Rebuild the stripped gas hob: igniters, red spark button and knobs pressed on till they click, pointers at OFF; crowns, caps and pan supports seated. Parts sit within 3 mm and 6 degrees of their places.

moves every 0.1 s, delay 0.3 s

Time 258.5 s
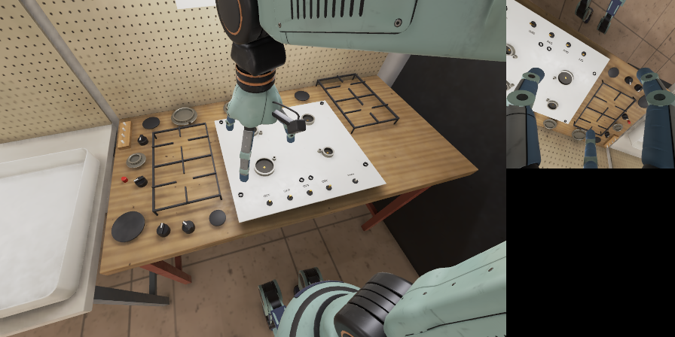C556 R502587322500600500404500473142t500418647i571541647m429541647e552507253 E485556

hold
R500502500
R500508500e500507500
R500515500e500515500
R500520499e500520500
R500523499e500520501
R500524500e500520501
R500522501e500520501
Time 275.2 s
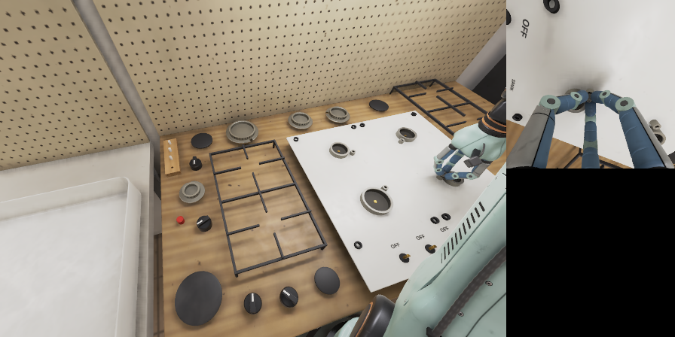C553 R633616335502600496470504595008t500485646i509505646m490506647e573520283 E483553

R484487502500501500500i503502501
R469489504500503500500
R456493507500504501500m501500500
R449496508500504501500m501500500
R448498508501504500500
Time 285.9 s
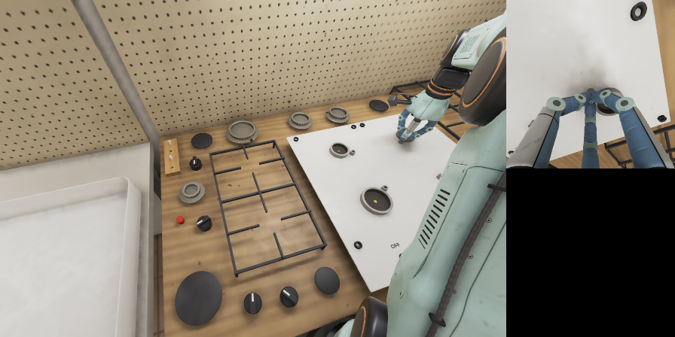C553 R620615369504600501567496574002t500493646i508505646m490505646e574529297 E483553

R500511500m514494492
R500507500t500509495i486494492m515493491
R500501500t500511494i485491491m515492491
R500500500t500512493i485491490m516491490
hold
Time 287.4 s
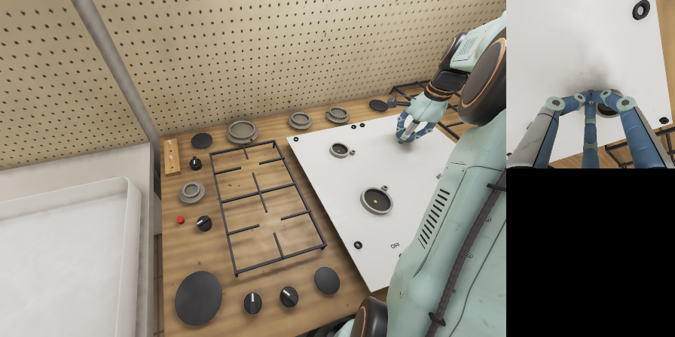C553 R620616369504600501567496574008t500490646i510506646m487507646e574529297 E483553

R483487500500497500500
R468489501500494500500
R455493501499490501500
R449496501499488501500
R447498502500488501500
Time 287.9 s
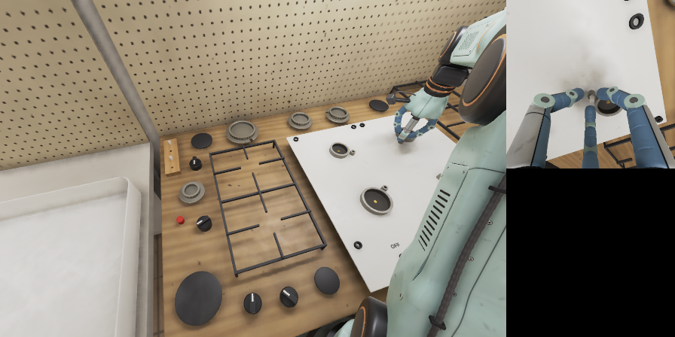C553 R615612369504600502565496576024t500480646i517510646m482510646e569526294 E483553

R447499502500489501500
R447500501500488501500
R448500501500488502500
R448500501500488502500
R448500502501488501500
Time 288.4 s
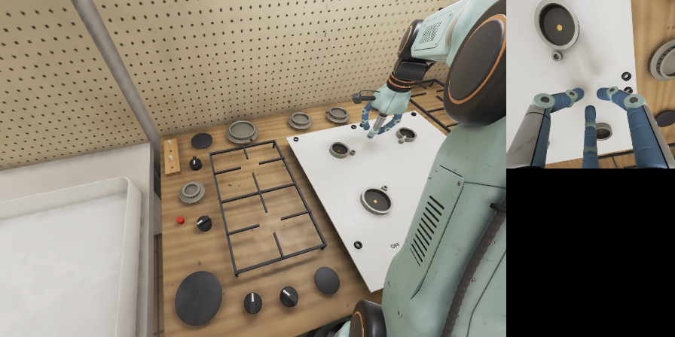C553 R584611370503600502545497589024t500480646i517510646m482510646e558521289 E483553

R447501501501489501500
R447500501500489501500
R448500501500488502500
R448501502500488502500
R447501501501488501500
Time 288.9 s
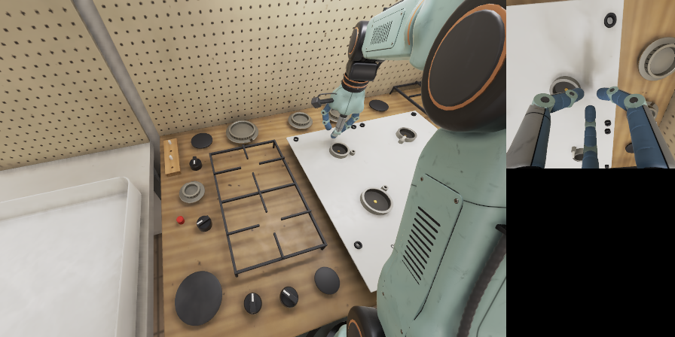C553 R558611370501600503526496596024t500480646i517510646m482510646e550519286 E483553

R447500501501488501500
R448499502501488501500
R448500502500489501500
R447501501500489501500
R447501501501488501500
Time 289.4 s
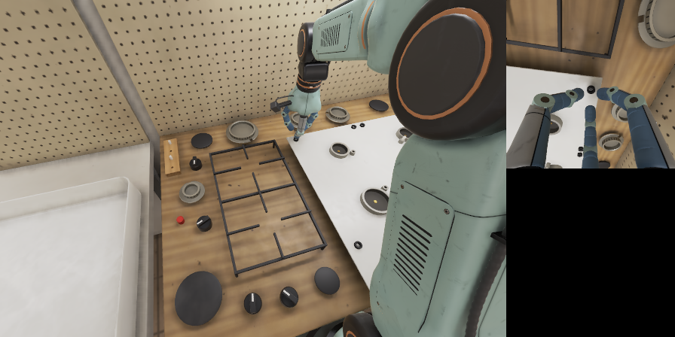C553 R529611371500600504504496600024t500480646i517510646m482510646e543521287 E483553

R447500502501488501500
R448500502501488501500
R447500502501488501500
R447500501501488502500
R447501501501488501500
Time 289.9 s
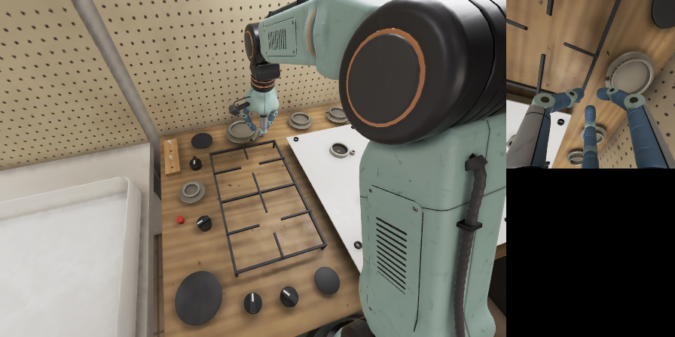C553 R500611371498600505482495598024t500480646i517510646m482510646e534525291 E483553

R448501501501489501500
R448501502501489501500
R447500502501488501500
R447501501501488501500
R446502501502488501500
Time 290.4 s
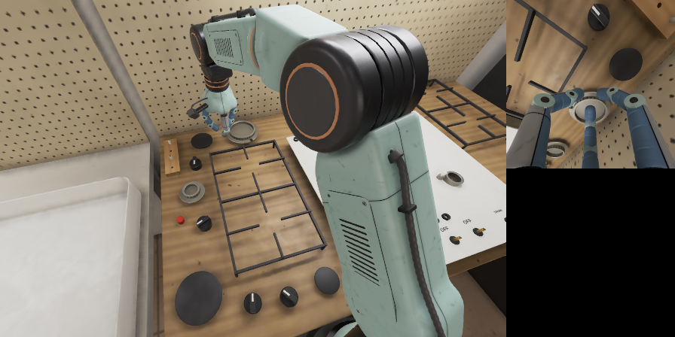C553 R469611372496600506459493591024t500480646i517510646m482510646e521535297 E483553

R448504502502488501500
R453507502501489500500
R457510503501490500500
R466514502501492501500
R477519501501494501500
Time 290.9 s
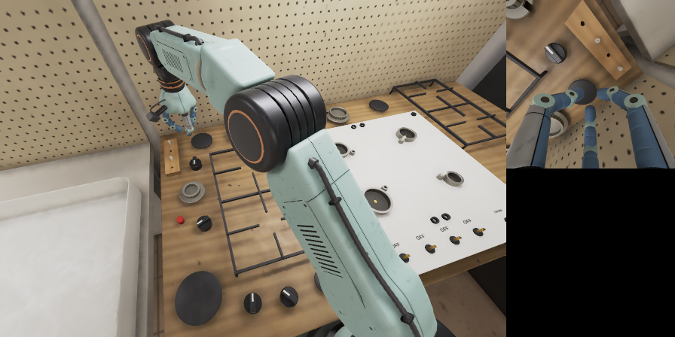C553 R441613372494600507440491580024t500480646i517510646m482510646e503555303 E483553

R488516500501496501500
R495508501
hold
R500501501500500500500
hold
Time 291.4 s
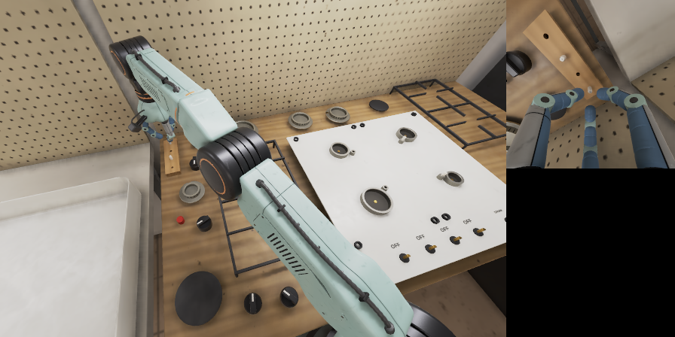C553 R430620372493599507432490573024t500480646i517510646m482510646e494573306 E483553

hold
R501505500t500504500i496498500m503499500
R502511499
R502512499t500504500m503499500
R501510500t500504500i496498500m503498500
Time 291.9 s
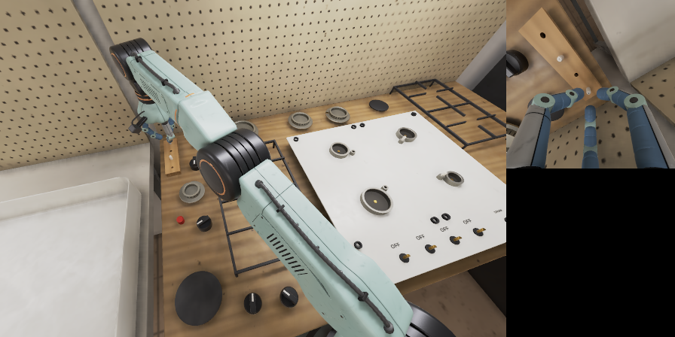C553 R430620372493599507432489573024t500480646i517510646m482510646e494572306 E483553

R500508500t500504500i496498500m503498500
R499504500t500504500m503498500
Rt500504500i496498500m503498500
Rt500504500i496498500m503498500
Rt500504500i496498500m504498500
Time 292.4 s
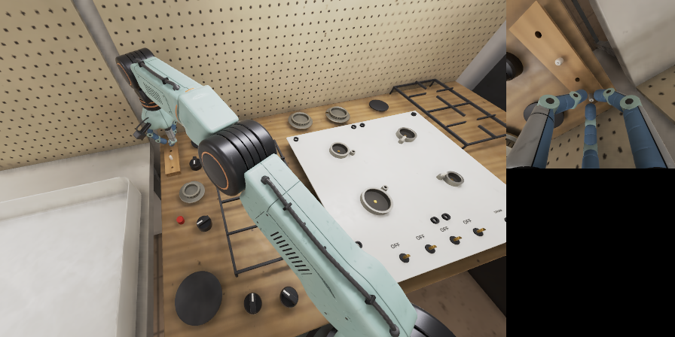C553 R430626372493599507432490573011t500487646i511506646m487507646e495568305 E483553

Rt500504500i496497500
Rt500502499i496498498m503498498
Rt500506496i490494493m509495494
Rt500511493i484491489m515492490
Rt500512493i484491489m516492490
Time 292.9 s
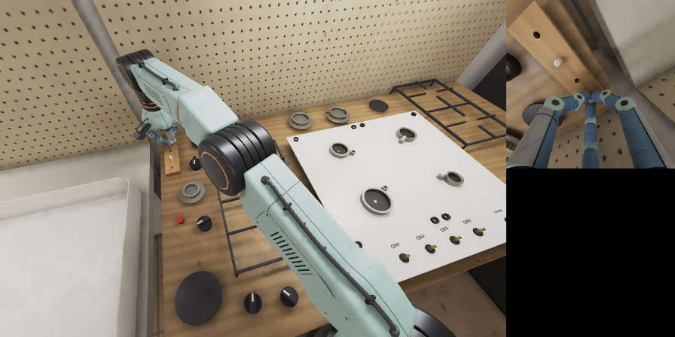C553 R430626372493599508432489573004t500491647i508505648m489506647e495568305 E483553

Ri485492490
hold
Ri485493490
R500499500
R501493499
R503485498
R505473495500503500500
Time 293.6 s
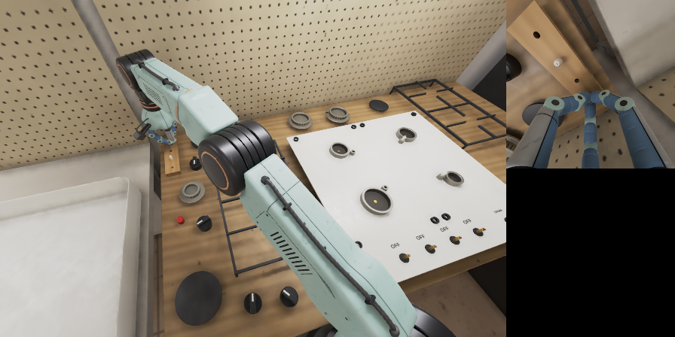C553 R430626372493599507432490573002t500492646i507503646m490505646e495568305 E483553

R508463493499507500500
R512454491499510500500
R515451491499512499500
R521451493499513499500
R526456497499513499500
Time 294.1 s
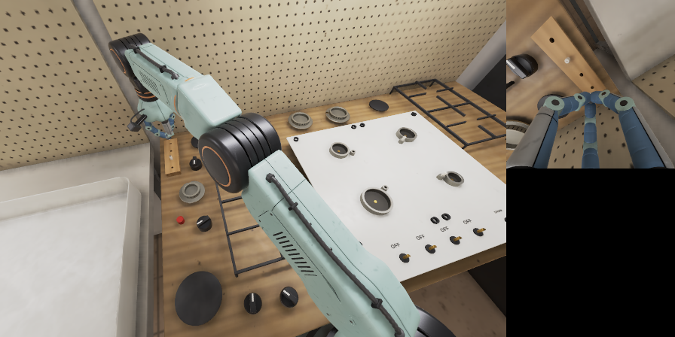C553 R433612370493599507438490577002t500492646i507503646m490505646e498560303 E483553

R538469503499513500500
R546486507499513500500
R553495503499513499500
R554499496500513499500
R554500493500513500500
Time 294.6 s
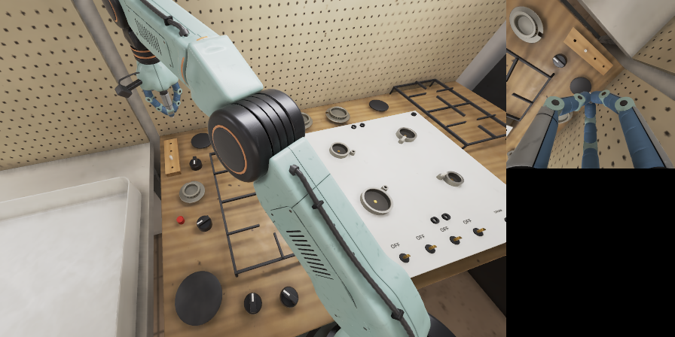C553 R451590369495600507460491591002t500492646i507503646m490505646e509544299 E483553

R554500492500513500500i484494490
R554501493499513499500
R554500493499513499500
R553500494500513499500
R554499494500513499500
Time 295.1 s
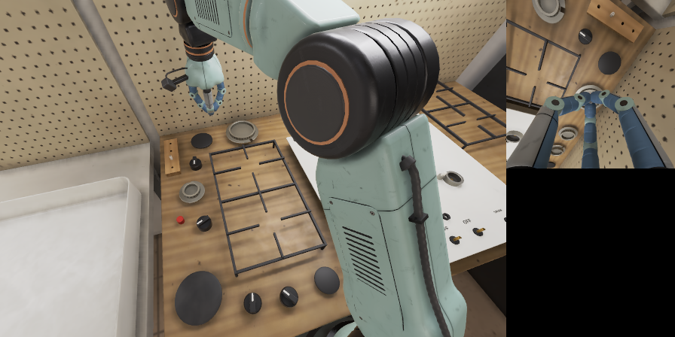C553 R480590367497600508484492598002t500492645i507504646m490505646e529525288 E483553

R554500494499513499500
R553500493499513499500
R553500494500513499500
R554500493500513499500
R554500494500513499500
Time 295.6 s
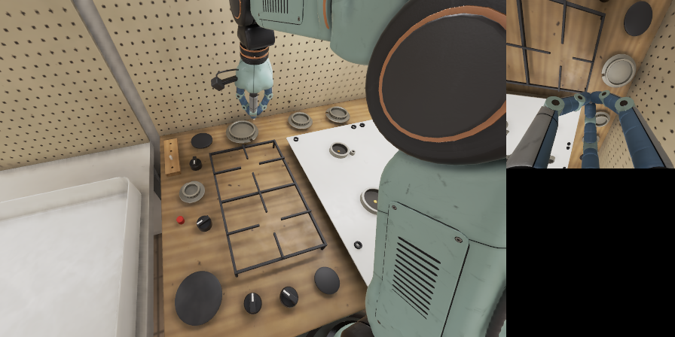C553 R507590364500600507506493600002t500492645i507504646m490505646e541516278 E483553

R554499494500513499500
R553499494500513499500
R554500494501513499500
R554500494501513498500
R553501493500513499500
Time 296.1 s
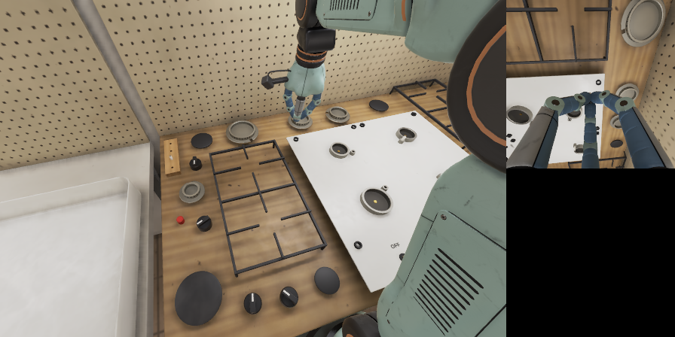C553 R539590360502600508532492594002t500492645i507504646m490505646e547513270 E483553

R553503494500513499500
R551508494500513499500
R541522495501513499500
R530535497501512498500
R517537498500510499500
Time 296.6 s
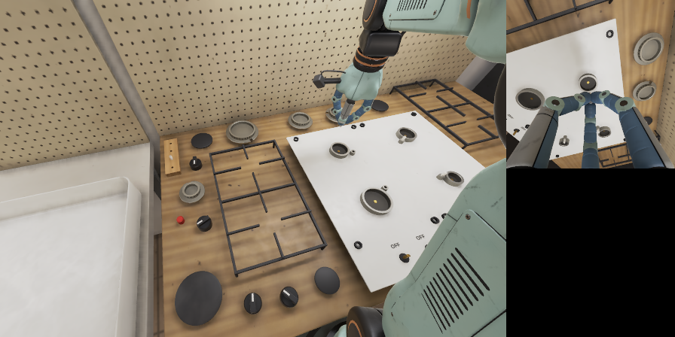C553 R566591357504600508552491585002t500492645i507504646m490505646e550512268 E483553

R506529499500507499500
R501516500
R500506500
hold
hold
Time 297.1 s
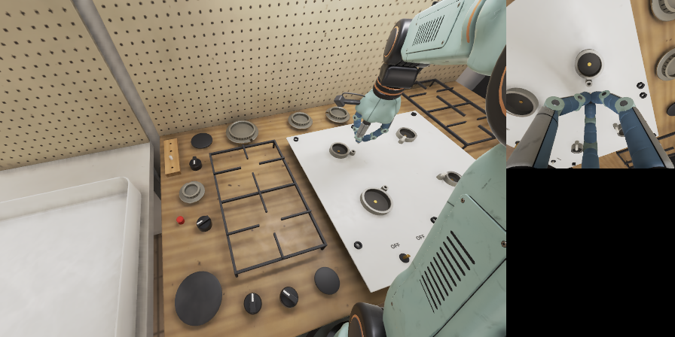C553 R577607356507600507567490574002t500492645i507504646m490505646e552513273 E483553

R500506501499500501500
R500513502498500501500
R500515502
R500512501
R500509500t499510494i484495490m516492490
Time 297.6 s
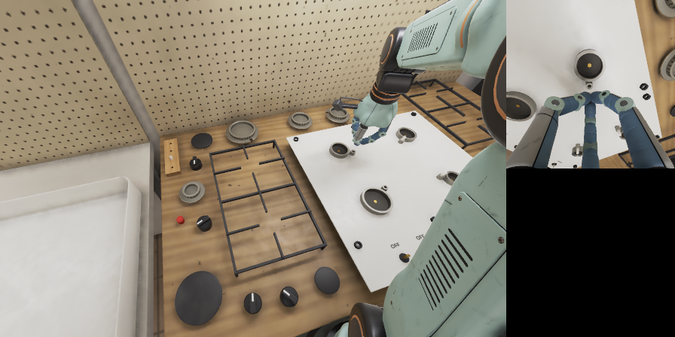C553 R577609356506600506567491574002t500492645i507504646m490505646e553514275 E483553

R500508500
R500505500
hold
hold
R500504500
